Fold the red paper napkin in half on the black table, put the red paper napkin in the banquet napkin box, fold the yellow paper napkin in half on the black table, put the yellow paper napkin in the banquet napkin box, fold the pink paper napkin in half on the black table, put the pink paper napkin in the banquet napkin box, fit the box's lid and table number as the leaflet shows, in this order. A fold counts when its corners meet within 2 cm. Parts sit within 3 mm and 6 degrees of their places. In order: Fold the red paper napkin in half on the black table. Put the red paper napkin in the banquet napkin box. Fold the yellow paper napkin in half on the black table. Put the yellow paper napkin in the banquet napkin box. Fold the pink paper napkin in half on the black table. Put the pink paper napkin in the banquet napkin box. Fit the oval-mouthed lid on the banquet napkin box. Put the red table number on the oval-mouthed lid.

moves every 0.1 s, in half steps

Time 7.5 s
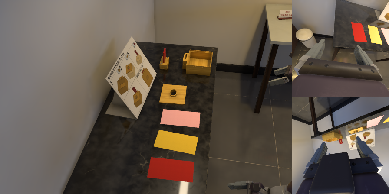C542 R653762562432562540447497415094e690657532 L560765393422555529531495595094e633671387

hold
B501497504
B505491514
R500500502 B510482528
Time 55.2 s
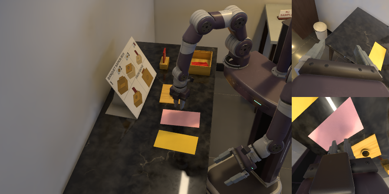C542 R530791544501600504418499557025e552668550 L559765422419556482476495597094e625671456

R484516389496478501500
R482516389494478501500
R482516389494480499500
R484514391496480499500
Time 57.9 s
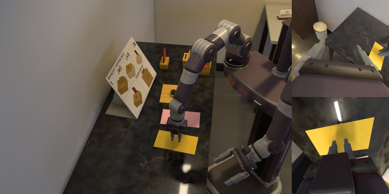C542 R522803500500600501404500528025e551687524 L559765422419556483476495597094e625671456

R505530509
R503524506
R502512502
R502508502500500500490
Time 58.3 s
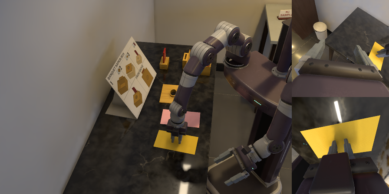C542 R522807501500600500404500528025e550690523 L559765422419555483476495597094e625671456

R502508502500500500490
R500508502500500502492
R500508502500500502492
R502508502500500500495
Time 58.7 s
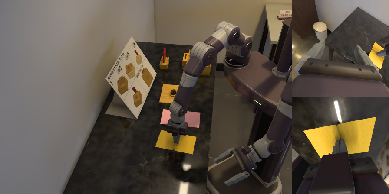C542 R522807501500600501404500528005e550690523 L559765422419555483476495597094e625671456

hold
R501504504
R504486502
R506464501
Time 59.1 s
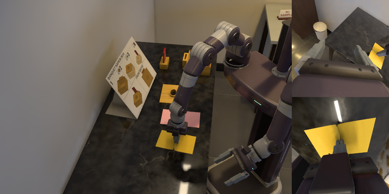C542 R523807501501600501404500528002e550689523 L559766422419556483476495597094e625671456

R514442498
R525430497
R533422494500500500500
R539420491
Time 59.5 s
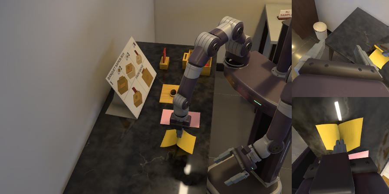C542 R527793500499600500404499528002e556677525 L559765422419555483476495597094e625671456

R544434489
R539454491
R502486502
R458512515
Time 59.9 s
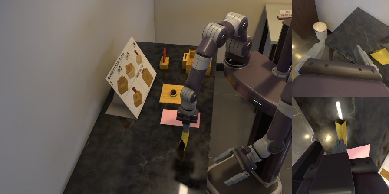C542 R532784498499600501404499528002e561669526 L559765422419555483476495597094e625671456

R433530522
R431534521
R435538520
R439540521
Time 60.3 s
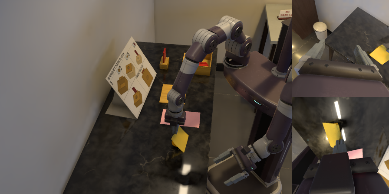C542 R519791502501600501404501528002e552678528 L559765422419556483476495597094e625671456

R445542517
R454542514
R460540513
R468534512500500502525
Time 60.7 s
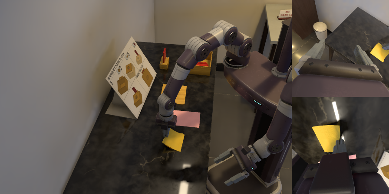C542 R509800505501600500404501528002e545688529 L559765422419556483476495597094e625671456

R483520508
R496506503
hold
R502494500
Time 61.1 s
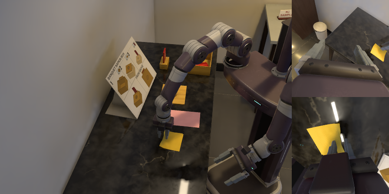C542 R506803506500600500404500528027e543691529 L559765422419556483476495597094e625671456

R500480500
R498464502
R498458504
R500462502
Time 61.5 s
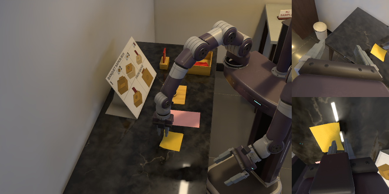C542 R506797506500600500404500528027e544686530 L559765422419556483476495597094e625671456

R500476502
hold
hold
hold
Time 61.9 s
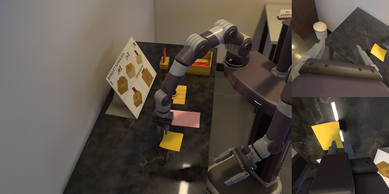C542 R505794506500600500404500528027e545684530 L559765422419556483476495597094e625671456

hold
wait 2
R504516499500498500500
R506534497500496500500
R506544497500496500500
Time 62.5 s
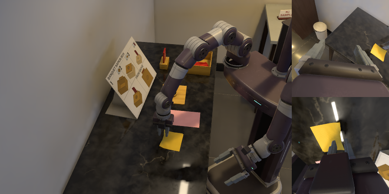C542 R506799505500600501404500527027e544687529 L559765422419556483476495597094e625671456

R506544497
R504540501
R502530502
R502516502
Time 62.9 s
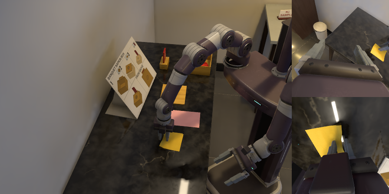C542 R507807505500600501403500526027e543694528 L559765422419556483476495597094e625671456

hold
hold
R502498502500498502473
hold
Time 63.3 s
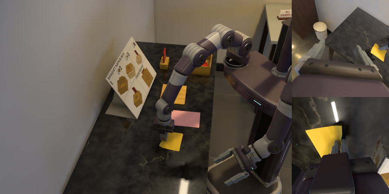C542 R507807505500600501403499525002e543694528 L559765422419556483476495597094e625671456

R502498502500500500500
hold
R500496500
R500478500
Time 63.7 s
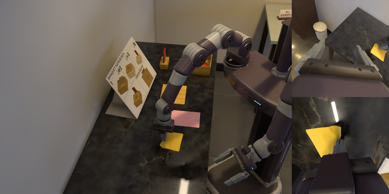C542 R507806505500600501403500526002e543694528 L559765422419556483476495597094e625671456

R502456502
R505434507500504500500
R507424511500510500500
R510410519500518498500
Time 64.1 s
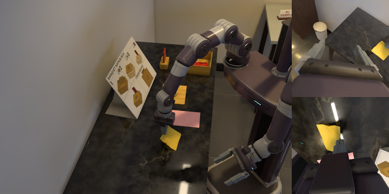C542 R507793506499600500405499530002e545684530 L559765422419555483476495597094e625671456

R515402528500522498500
R524410547500528498500
R533430571500534498500
R541460588500536498500
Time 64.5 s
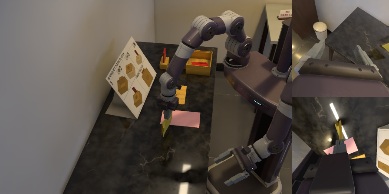C542 R513776517499600499413499550002e552667538 L559765422419555483476495597094e625671456

R546482597500534498500
R550494601502534498500
R549498603502536498500
R549498603502536498500
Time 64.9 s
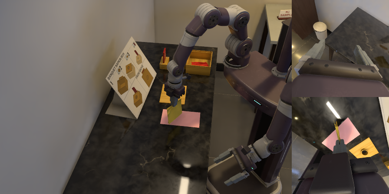C542 R523775537500600499428500570002e557659549 L559765422419555483476495597094e625671456

R549498603502534498500
R549498603502534498500e527482556
R549498605502534500500
R549498603502534500500
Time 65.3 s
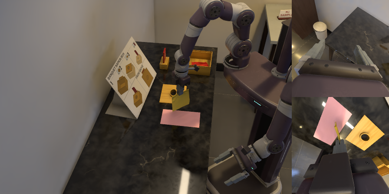C542 R533775558499600499447500585002e563655561 L559765422419556483476495597094e625671456

R549496603502534498500
R549498603502534498500
R549498605502536498500
R551498605504536499500
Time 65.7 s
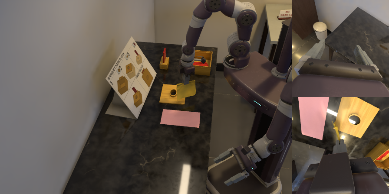C542 R543774578500600499470501595002e568652573 L559765422419555483476495597094e625671456

R553498605504534499500
R551498603504534499500
R551498603502534498500
R551498603502534498500
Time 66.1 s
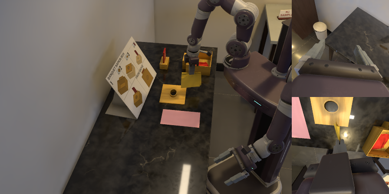C542 R554774598499600499493501600002e573651585 L559765422419555483476495597094e625671456

R553498604504534499500
R552496601504534499500
R549496595502532498500
R541498578502526498500
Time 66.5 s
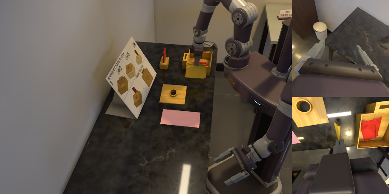C542 R563773618499600499516501599002e580651596 L559765422419555483476495597094e625671456

R529498556502518496500
R516498530502510498500
hold
hold
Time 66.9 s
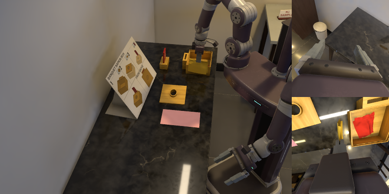C542 R566773623500600500522500597002e582652599 L559765422419555483476495597094e625671457

hold
hold
hold
hold
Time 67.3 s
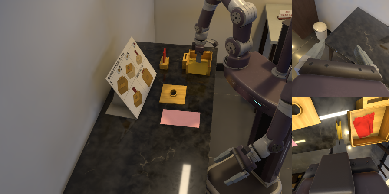C542 R566773623500600500522500597002e582652599 L559765422419555483476495597094e625671457

R500500498
hold
hold
hold
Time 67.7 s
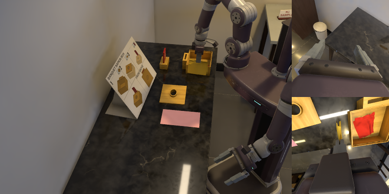C542 R566774623500600500522500597002e581652599 L559765422419555483476495597094e625671457

hold
hold
R507506521
R512512546
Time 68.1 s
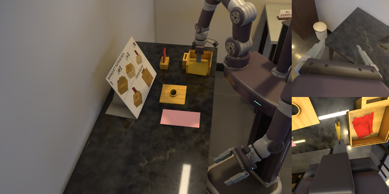C542 R567775625499600500522500598002e582653601 L559765422419556483476495597094e625671457

R516518568
R518524581502500498500
R522530581
R520532577
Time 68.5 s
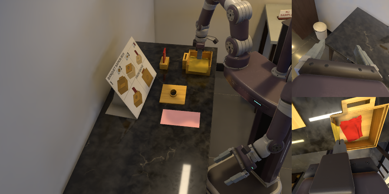C542 R571780641500600499522501598002e582659612 L559765423419555483476495597094e625671456

R517536573
R516538567
R515542560
R513542556
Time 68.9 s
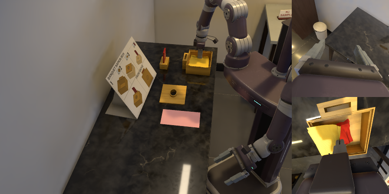C542 R574789654500600499522501598002e584669622 L559765423419555483476495597094e625671456

R510542548
R509540541
R508538535
R508532531502500500522
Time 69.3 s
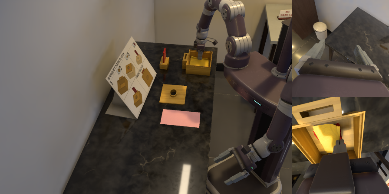C542 R576798663500600499522501598003e584678629 L559765423419555483476495597094e625671456

R506518519
hold
hold
hold
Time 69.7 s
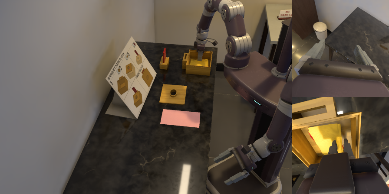C542 R576799664500600500522500598024e585681631 L559765423419555483476495597094e625671457

R500498498
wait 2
R500474498
R501446494
R498420484
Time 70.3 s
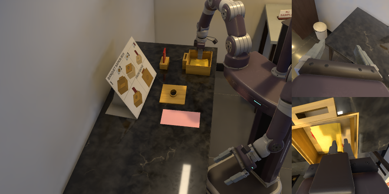C542 R576794664500600500522500598024e585677629 L559765423419555482476495597094e625671457

R494412469500498500500
R485424444500490500500
R478446421498480500500
R470476403498470500500
